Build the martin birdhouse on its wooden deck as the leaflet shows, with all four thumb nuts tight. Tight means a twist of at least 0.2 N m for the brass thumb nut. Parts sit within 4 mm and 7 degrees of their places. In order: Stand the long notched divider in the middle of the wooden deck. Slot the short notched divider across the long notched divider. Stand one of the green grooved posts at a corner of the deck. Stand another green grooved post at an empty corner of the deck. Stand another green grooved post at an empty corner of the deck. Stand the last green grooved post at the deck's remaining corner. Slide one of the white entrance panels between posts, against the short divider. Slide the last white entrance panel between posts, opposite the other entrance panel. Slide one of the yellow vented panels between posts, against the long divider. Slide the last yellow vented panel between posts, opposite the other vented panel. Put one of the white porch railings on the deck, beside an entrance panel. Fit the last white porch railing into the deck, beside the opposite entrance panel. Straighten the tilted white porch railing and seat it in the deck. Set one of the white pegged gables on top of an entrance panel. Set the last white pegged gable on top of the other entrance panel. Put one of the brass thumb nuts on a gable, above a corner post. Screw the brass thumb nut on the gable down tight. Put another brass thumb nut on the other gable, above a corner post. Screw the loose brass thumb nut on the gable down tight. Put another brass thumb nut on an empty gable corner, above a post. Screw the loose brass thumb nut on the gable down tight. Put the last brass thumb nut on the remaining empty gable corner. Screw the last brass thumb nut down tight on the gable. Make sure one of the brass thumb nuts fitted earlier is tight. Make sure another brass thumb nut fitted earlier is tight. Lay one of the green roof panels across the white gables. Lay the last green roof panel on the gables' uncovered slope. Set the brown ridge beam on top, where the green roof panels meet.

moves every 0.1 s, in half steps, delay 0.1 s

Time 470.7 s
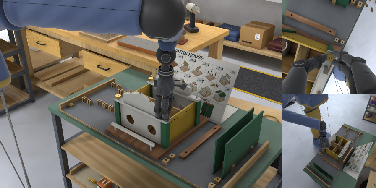C529 R519689560500600499443499418014t500483675i515519678m485520678e506557463

R501494498501594498500t500506498i500494498m500494498
R501494498500594500500t500501500i500499500m500499500e497510490
R499494497500572500500t500499500i500501500m500501500
R497494501500500500500t500497500i500503500m500503500
R497496503500434500500
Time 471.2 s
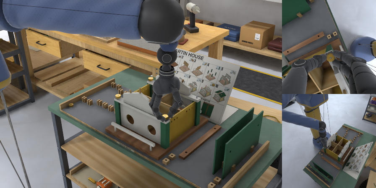C529 R519689559500600499407500463018t500481676i515522678m485522678e505559461

R494496504500408500500e503488510
R494496504500404500500
R493496502500404500500
R494498500500404500500e501490504
R494496500501406498500t500498500
